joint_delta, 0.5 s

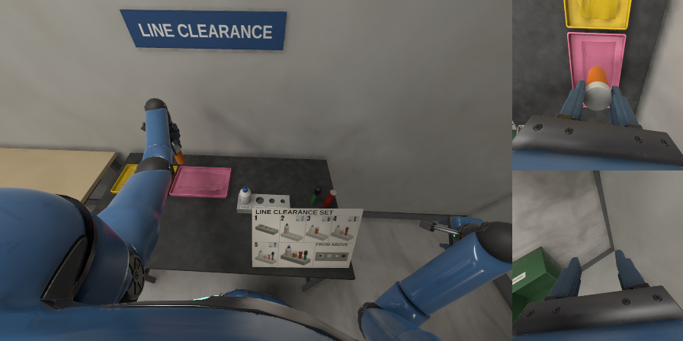R joints 39 11 132 3 -111 52, 434 -487 1190, 45 -30 -84, 89 8 44, 56. L joints 31 56 43 0 -99 -119, 629 546 1108, 0 0 -100, 100 4 0, 40. Torso joints 830. Base. Camera 104 20 1750, 60 15 -78, 24 -97 0

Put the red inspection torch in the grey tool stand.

R501501497501501499500 L498500502499499501497 B484494611
